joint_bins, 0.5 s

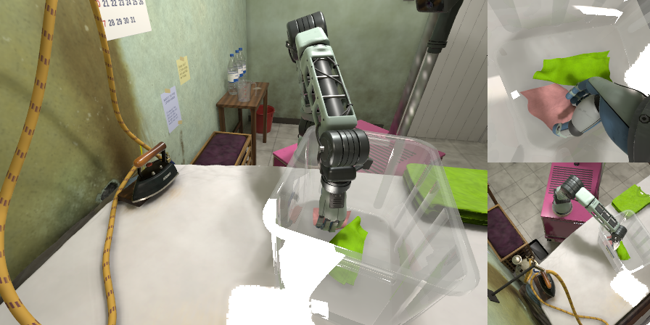R joints -19 27 38 99 -19 59 1, 646 352 841, -26 -51 -82, 39 73 -57, 50, tips 12 8 105, 18 71 105, 3 71 105, -11 71 102, -23 73 92. Camera 1065 638 1327, -41 -72 -57, -86 52 -3

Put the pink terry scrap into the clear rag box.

127 119 132 109 136 153 123 159 128 128 128 128 128 128 128 128 128 128 128 128 128 128 128
